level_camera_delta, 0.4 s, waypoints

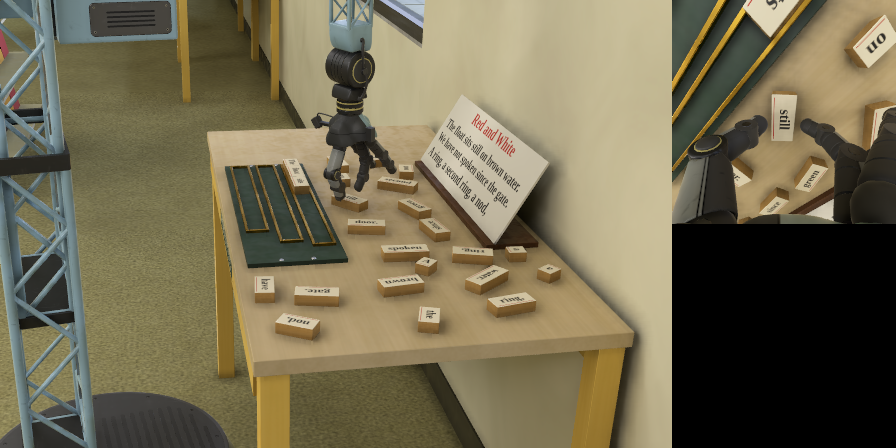R 47 704 1956, 2 100 3, 62 -4 78, 44, tips 0 -35 176, 30 125 157, 0 33 178, -30 124 157. Base. Camera 754, 1 38 93, 100 -2 0

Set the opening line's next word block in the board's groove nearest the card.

R500521499501499499502t500499500i500500500m500501500r500500500 B500500500
